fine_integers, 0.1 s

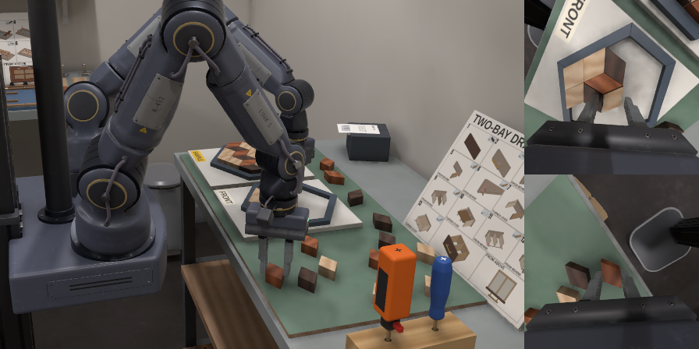R 344 -280 39, 0 0 -100, -86 50 1, 33. L 480 8 58, -1 0 -100, 87 50 -1, 46. Base. Camera -65 -1374 707, 30 87 -38, 95 -32 3
34408,-27952,3934,15643,-27214,-74,3327,48031,843,5800,-15663,-27176,94,4628,0,0,0

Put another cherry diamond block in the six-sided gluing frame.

34472,-27881,5244,15556,-27341,-20,2756,48422,1192,6469,-15318,-27401,61,4628,-6,-4,-2
